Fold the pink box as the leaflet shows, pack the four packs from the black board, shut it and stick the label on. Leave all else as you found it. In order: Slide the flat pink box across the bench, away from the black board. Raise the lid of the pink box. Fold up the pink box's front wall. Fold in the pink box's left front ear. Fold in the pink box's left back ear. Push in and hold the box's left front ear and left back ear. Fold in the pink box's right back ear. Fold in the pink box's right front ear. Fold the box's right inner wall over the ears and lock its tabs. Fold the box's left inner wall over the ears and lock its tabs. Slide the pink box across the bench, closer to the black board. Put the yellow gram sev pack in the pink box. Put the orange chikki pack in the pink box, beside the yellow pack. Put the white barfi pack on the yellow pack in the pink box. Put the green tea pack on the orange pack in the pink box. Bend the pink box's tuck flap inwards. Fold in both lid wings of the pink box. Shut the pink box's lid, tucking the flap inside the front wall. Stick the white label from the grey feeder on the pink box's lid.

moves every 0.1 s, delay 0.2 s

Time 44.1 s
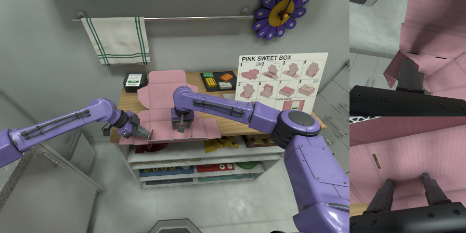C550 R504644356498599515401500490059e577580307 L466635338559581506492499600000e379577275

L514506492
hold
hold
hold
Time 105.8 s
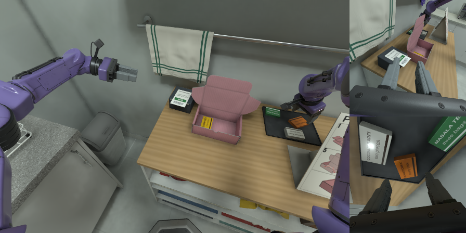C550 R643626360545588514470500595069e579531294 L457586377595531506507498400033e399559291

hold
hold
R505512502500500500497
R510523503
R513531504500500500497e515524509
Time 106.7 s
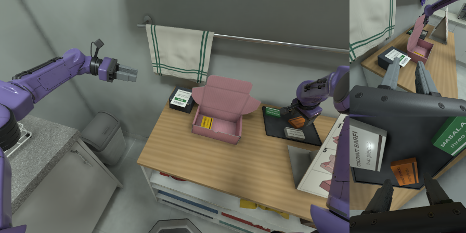C550 R646634361545588514470500595063e583538296 L457586377595531506507498400033e399559291

R504509501
R501504500500500500497
hold
R500500500500500500497
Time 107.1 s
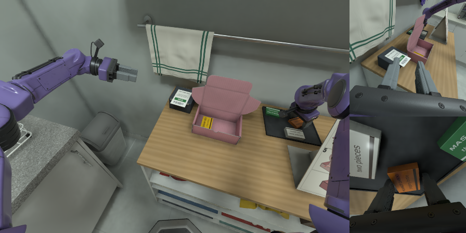C550 R649641362545588514470500595054e585543298 L457586377595531506507498400033e399559291

hold
R500500500500500500497
hold
hold
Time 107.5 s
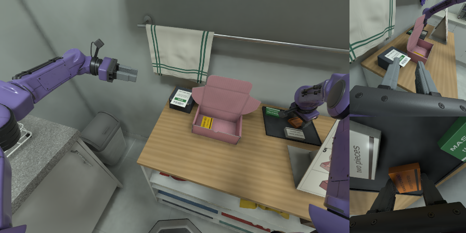C550 R649641362545588514470500595051e585544298 L457586377595531506507498400033e399559291

hold
hold
hold
R500500499
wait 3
R494485498
R488471496
R475459492500499500500
R462456487500498500500
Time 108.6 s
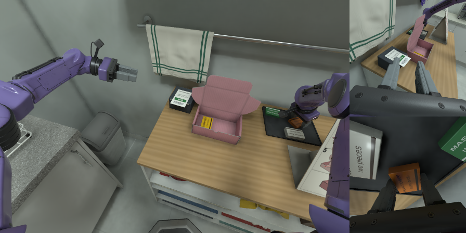C550 R648639362545588514470500595049e585543298 L457586377595531506507498400033e399559291

R446463481500495501500
R433471476499492502500
R424482471498485503500
R421488469496479505500
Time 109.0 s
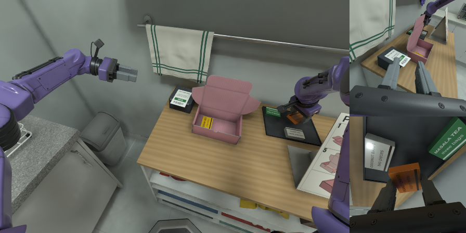C550 R636627358544589516467499594049e577530294 L457586377595531506507498400033e399559291

R428493469493472509500e502463458
R438494472490468514500e530472456
R447494478487464516500e550483458
R449494485486463516500e551493466
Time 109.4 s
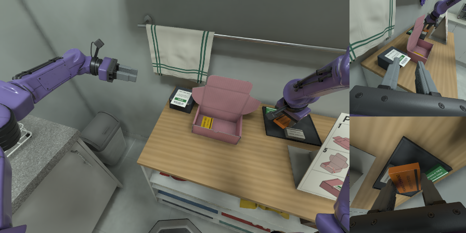C550 R616623350537591520451501587049e567516284 L457586377595530506507498400033e399559291

R440494493489463511500e534497476
R427495499494464506500
R416496508502469501500
R412500515508475497500
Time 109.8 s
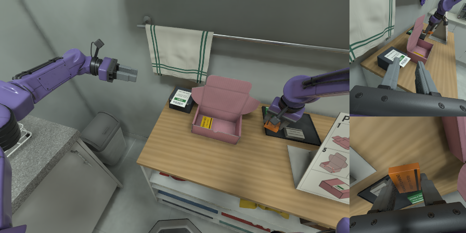C550 R596621344513598517419501558049e580512272 L457586377595531506507498400033e398559291

R415505522513483495500
R422512525516489494500
R437523523515494495500
R453533518512496497500
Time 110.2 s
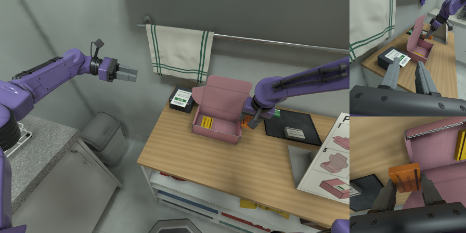C550 R571621348511596528406500535049e572510273 L457586378595531506507498400033e399559291

R472540511
R487544506504499500500
R496541502
R500535500
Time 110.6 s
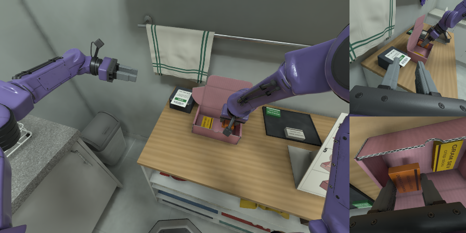C550 R556631353513591539405500531049e551513280 L457586377595531506507498400033e400559291

R500522500
R500511500500500500513
hold
hold
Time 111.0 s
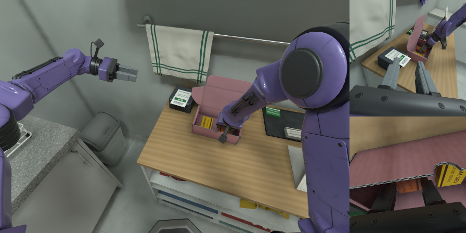C550 R556641354513591540405500531049e544520286 L457586377595531506507498400033e399559291

hold
hold
hold
R500482500
R501464500
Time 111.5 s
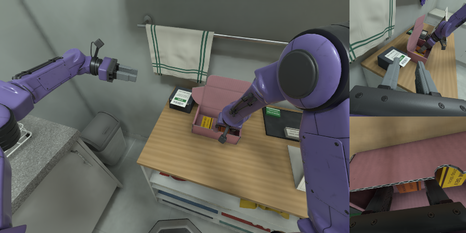C550 R556642354513591540405500531062e543521287 L457586377595531506507498400033e399559291

R503449498499500500500
R509446494497500501503e541469468
R521453487491499503500
R536462481485498505503
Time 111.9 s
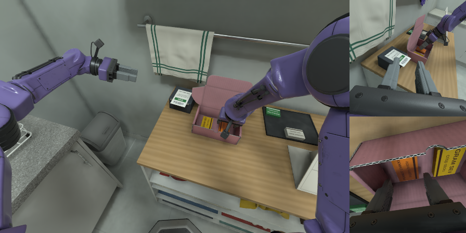C550 R556631354513591540405500531062e547516282 L457586377595531506507498400033e399559291

R554475474479497506500
R569485470476498507500
R579495474480500506500
R583500483487504505500
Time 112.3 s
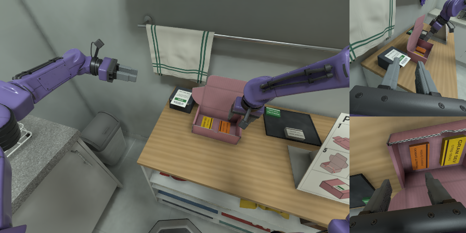C550 R567620348508596526404500529068e568509274 L457586377595531506507498400033e399559291

R579505494496511502500e540515493
R572508502502519499500e523512498
R555509505503528498500
R539508504502536499500
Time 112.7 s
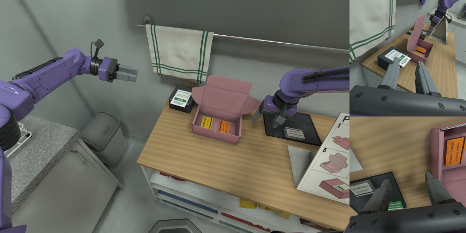C550 R589619343503599512405499532068e589514269 L457586377595531506507498400033e399559291

R522505502500543500500
R512504500499546501500
R507503500498548502500
R509504499498549502500
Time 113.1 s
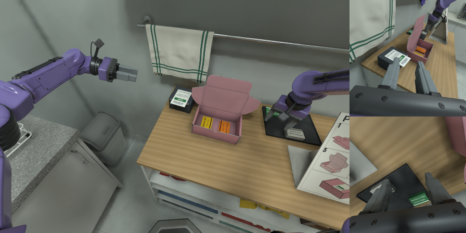C550 R604621345509599512425499566068e589515272 L457586377595531506507498400033e399559291

R520504499498549501500e483507520
R533505499499548499500e490511520
R549506499500545497500
R561509500500541495500
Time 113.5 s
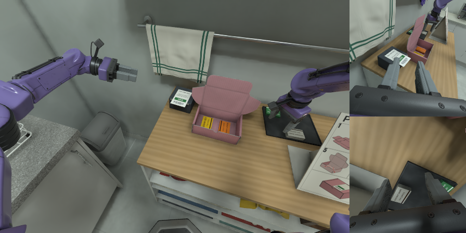C550 R608622344511599504469500595068e581516278 L457586377595531506507498400033e399559291

R566512500500535493500
R562513500500529493500
R545510500500519494500
hold
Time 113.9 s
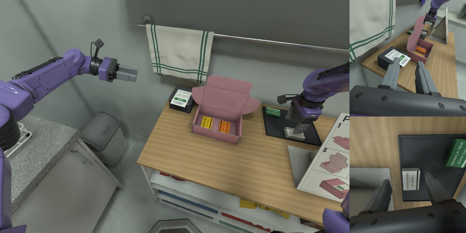C550 R623625345516599498508501600068e581522285 L457586378595531506507498400033e399559291

hold
R502500499
hold
hold
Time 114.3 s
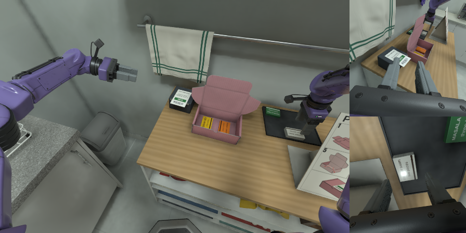C550 R634627345520598495525500597068e583528289 L457586377595531506507498400033e399559291

R501511500500499500497
R501522500500499500496
R500529499
R500530499500499500497
